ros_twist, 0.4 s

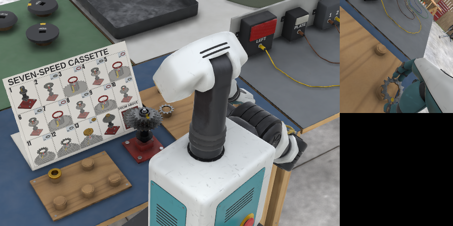R 354 -618 69, 0 -1 -100, -9 -100 1, 57, tips 15 10 125, 24 83 126, 6 82 125, -10 41 60, -22 40 55. Base. Camera -472 590 1296, 52 -56 -65, -71 -70 3

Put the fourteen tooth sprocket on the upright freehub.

twist: {linear: {x: 0.070, y: 0.131, z: 0.153}, angular: {x: 0.00, y: 0.00, z: 0.00}}
gripper: {position: 0.042}
thumb: {thumb_x: 0.000, thumb_y: 0.000, thumb_z: 0.000}
index: {index_x: 0.000, index_y: 0.000, index_z: 0.000}
middle: {middle_x: 0.000, middle_y: 0.000, middle_z: 0.000}
ring: {ring_x: 0.000, ring_y: 0.000, ring_z: 0.000}
little: {little_x: 0.000, little_y: 0.000, little_z: 0.000}
cmd_vel: {linear: {x: 0.000, y: 0.000}, angular: {z: 0.000}}
